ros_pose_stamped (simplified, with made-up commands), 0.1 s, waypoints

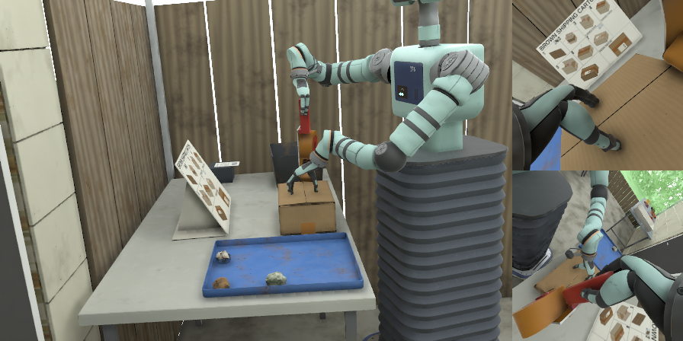R 351 -245 375, 0 -22 -98, 22 95 -21, 15, tips 21 25 104, 16 53 106, 4 51 105. L 404 -131 119, -2 -13 -99, -97 25 -2, 72, tips 13 3 105, 18 -82 106, 4 -81 104. Base. Camera 900 1562 660, -19 -95 -25, -97 21 -8
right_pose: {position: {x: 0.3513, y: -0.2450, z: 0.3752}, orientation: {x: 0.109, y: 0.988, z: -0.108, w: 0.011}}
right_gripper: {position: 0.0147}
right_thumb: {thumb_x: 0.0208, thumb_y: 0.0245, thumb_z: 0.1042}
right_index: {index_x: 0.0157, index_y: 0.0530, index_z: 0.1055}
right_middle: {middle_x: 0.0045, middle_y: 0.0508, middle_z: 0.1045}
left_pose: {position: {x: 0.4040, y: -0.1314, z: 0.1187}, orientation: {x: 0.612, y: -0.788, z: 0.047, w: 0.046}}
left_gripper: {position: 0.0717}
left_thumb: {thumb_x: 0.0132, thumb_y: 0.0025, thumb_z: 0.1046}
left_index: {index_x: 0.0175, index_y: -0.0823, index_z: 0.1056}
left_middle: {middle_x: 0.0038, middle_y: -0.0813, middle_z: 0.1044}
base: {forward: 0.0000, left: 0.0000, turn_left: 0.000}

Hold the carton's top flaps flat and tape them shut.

right_pose: {position: {x: 0.3533, y: -0.2392, z: 0.3787}, orientation: {x: 0.107, y: 0.987, z: -0.123, w: 0.012}}
right_gripper: {position: 0.0009}
right_thumb: {thumb_x: 0.0170, thumb_y: 0.0485, thumb_z: 0.0942}
right_index: {index_x: 0.0167, index_y: 0.0368, index_z: 0.0999}
right_middle: {middle_x: 0.0046, middle_y: 0.0483, middle_z: 0.1036}
left_pose: {position: {x: 0.4039, y: -0.1319, z: 0.1152}, orientation: {x: 0.611, y: -0.788, z: 0.044, w: 0.053}}
left_gripper: {position: 0.0710}
left_thumb: {thumb_x: 0.0134, thumb_y: 0.0026, thumb_z: 0.1047}
left_index: {index_x: 0.0175, index_y: -0.0822, index_z: 0.1057}
left_middle: {middle_x: 0.0033, middle_y: -0.0821, middle_z: 0.1049}
base: {forward: -0.0001, left: 0.0000, turn_left: 0.000}
